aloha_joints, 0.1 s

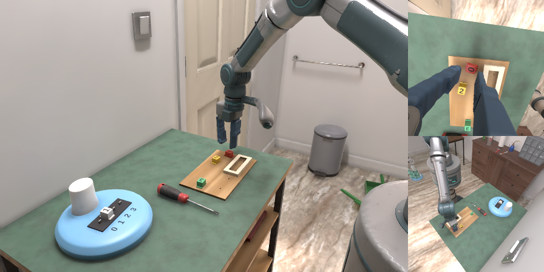R joints 13 57 79 0 44 -111, 666 -150 64, -1 1 -100, -99 -12 1, 32. Torso joints 246. Base. Camera 29 568 551, 66 -61 -43, -67 -74 1
[0.234, 1.001, 1.374, 0.008, 0.771, -1.936, 0.35, 0.246, 0.000, 0.000, 0.000]

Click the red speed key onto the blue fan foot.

[0.236, 1.003, 1.375, -0.003, 0.760, -1.927, 0.35, 0.246, 0.000, 0.000, 0.000]
